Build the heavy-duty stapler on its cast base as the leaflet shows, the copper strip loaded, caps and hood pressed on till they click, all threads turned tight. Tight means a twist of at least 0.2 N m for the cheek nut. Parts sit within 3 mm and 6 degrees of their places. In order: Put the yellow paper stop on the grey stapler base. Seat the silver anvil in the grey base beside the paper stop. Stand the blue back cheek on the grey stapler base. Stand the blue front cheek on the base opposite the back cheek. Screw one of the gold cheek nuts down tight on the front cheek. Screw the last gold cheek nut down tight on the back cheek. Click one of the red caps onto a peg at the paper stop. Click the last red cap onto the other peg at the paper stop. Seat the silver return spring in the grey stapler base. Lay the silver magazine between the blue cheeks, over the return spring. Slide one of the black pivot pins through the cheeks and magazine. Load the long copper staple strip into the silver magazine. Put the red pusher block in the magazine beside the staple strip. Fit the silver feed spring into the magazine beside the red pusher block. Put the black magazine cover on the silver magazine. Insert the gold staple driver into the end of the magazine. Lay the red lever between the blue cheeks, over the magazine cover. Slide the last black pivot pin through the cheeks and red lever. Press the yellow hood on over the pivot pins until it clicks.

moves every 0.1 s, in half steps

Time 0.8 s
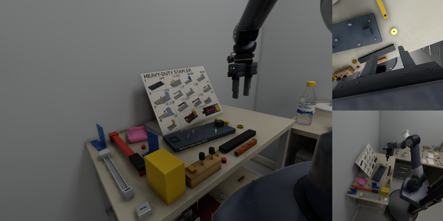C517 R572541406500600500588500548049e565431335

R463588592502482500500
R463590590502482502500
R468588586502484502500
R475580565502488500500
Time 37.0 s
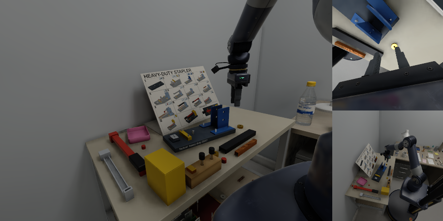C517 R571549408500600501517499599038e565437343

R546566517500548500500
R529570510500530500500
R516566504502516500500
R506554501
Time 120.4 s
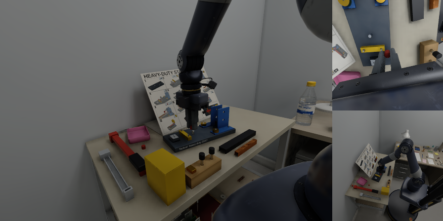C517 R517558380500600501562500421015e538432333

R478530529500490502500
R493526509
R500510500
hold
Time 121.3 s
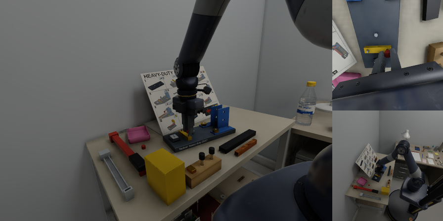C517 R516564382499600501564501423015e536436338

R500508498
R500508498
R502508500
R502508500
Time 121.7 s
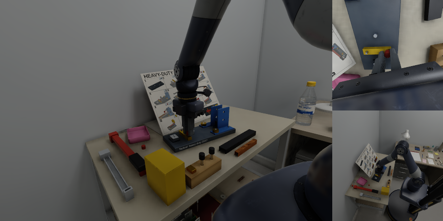C517 R516566382499600501564501423015e535437339

R500508498
R502510498
R502510498
R502514498
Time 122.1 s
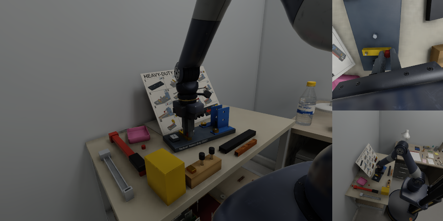C517 R516567382499600501564501423015e535438340

R502516500
R502500500
hold
hold
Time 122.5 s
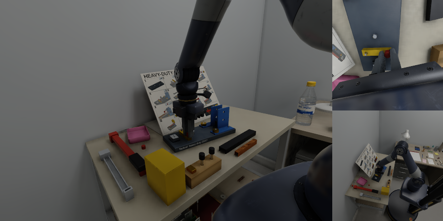C517 R516567382499600501564501423015e535438340

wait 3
R502498500500500500510
R502498500500500500508
hold
hold
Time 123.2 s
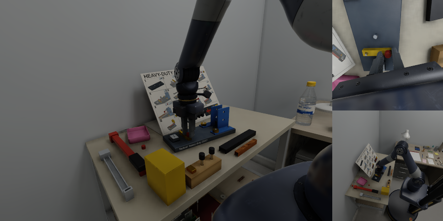C517 R516567383499600501564501423023e535438340

R500494498
R496470497500498500500
R484450498500492500506
R442460496500472500500
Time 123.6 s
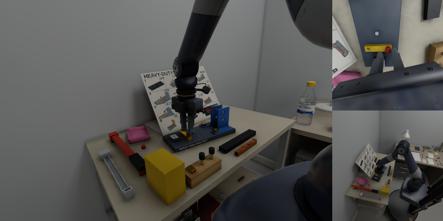C517 R514561382499600501566501425025e535435336

R400484494500454500500
R378502495500444500500
R374512494500442500500
R378516495500442500500
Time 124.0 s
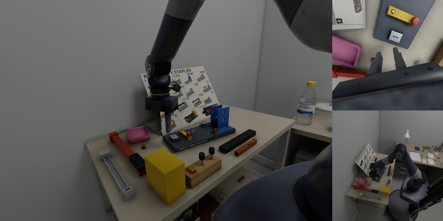C517 R489561381500600501590500455029e522440335

R390520494500448500500
R428532496500466502500
R468540497500484502500
R492524499502494502500
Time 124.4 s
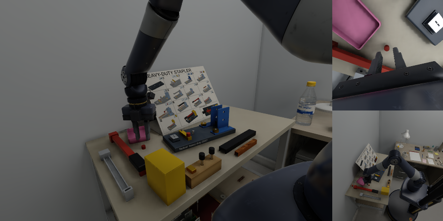C517 R472567380500600500598500481029e512449336

hold
R502498500
hold
R502502498
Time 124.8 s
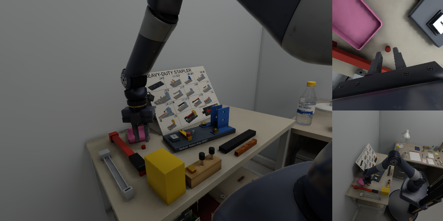C517 R472568381500600501598501482029e511449336

R502516498
R502530498
R502532498
R502528498
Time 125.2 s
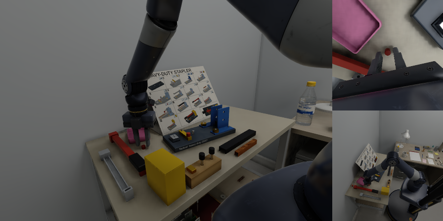C517 R472574380500600501598500482029e510452338

R502516498
R502504498500500500471
hold
hold
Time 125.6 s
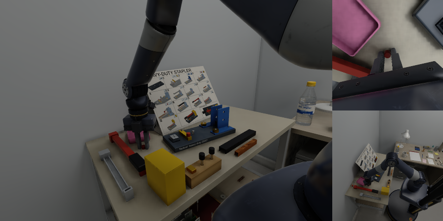C517 R472576380500600501598500482015e509454339

hold
R504492501
R508468503500498500500
R521446507500490500500
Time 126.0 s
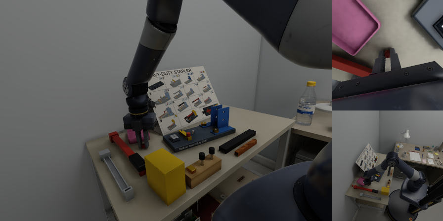C517 R472573381500600501599500483015e510452338

R556438518500474500500
R589440529500460500500
R608448536498452500500
R614460538498450500500
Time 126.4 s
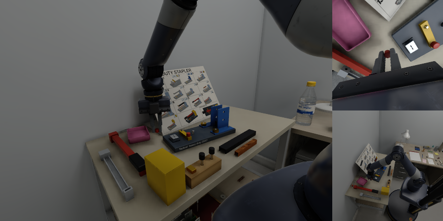C517 R489561387499600501599501510015e523442337

R612474538500452498500
R600490534502456498500
R566516521500472498500
R531532510500488500500
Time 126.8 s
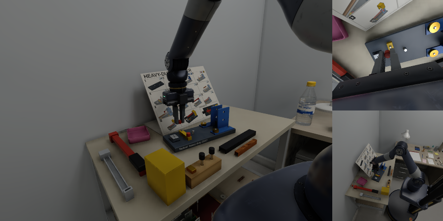C517 R509559394499600500592500539015e534440341

R510524503
R502506500502498500500
R500500498
hold
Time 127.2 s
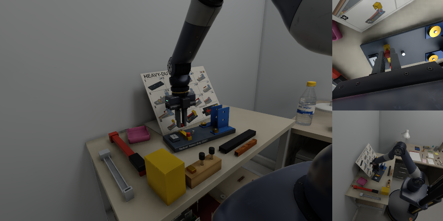C517 R511562394500600501591500541015e533441342

hold
R500504498
R501508496
R500510498
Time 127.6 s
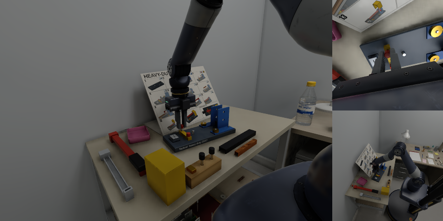C517 R510564394500600501591500541015e533442343

R500510498
R500508498
R500508498
R502508498
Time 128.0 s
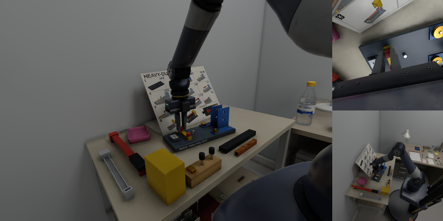C517 R510566394500600501591500541015e533443344

R502508498
R502508498
R500510498
R500514498
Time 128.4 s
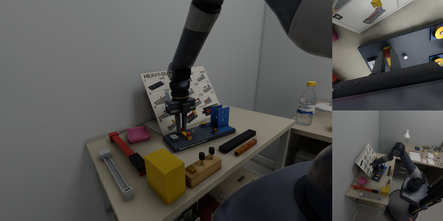C517 R510567394500600501591500541015e532444344

R500516498
R500500500
hold
R500500498
hold
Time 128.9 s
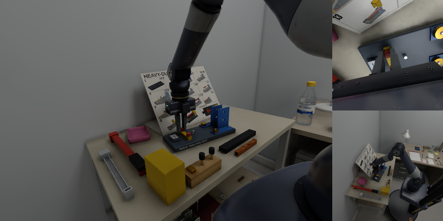C517 R510567394500600501591500541015e532444344

hold
hold
R500500498500500500510
R500500498500500500508
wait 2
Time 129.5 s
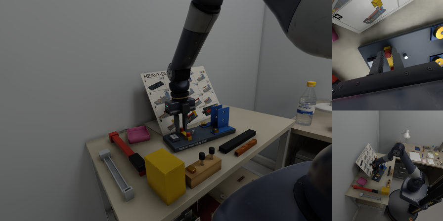C517 R510567394500600501591500541023e532444344

R502496498
R503474496500502500500
R499450490500506500508
R491452460500526500500
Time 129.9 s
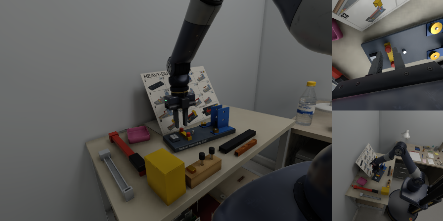C517 R510561392500600501593500537030e533441342

R484470425500550500500
R481486404500564500500
R480496398500570500500
R478502398498570502500
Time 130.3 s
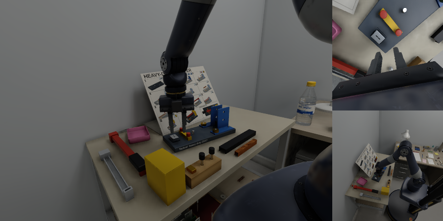C517 R506559374500600501600500496031e531432330

R478502398498570502500
R480504400500570500500
R482506402500566500500
R486520429498548502500
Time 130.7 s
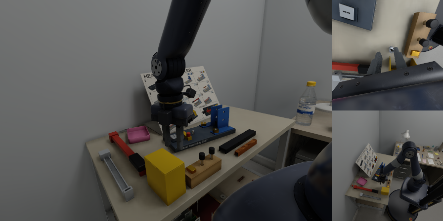C517 R500560350500600501582501443031e528428320

R493536463498528502500
R498532484
R501512494500504500500
hold
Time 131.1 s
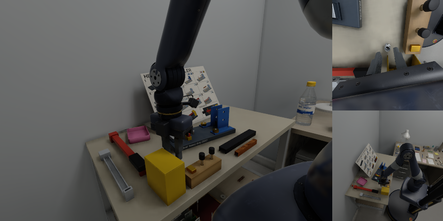C517 R500565347500600501577500436031e524430321

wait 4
R502500500
hold
hold
R502520500
R504538501
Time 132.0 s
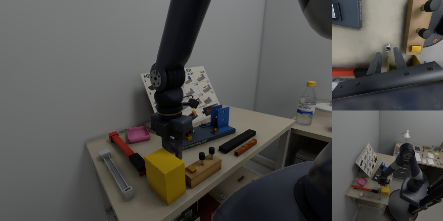C517 R500567347500600501577501436031e523431322

R504542499
R502536498
R500520498
R500506500500500500496
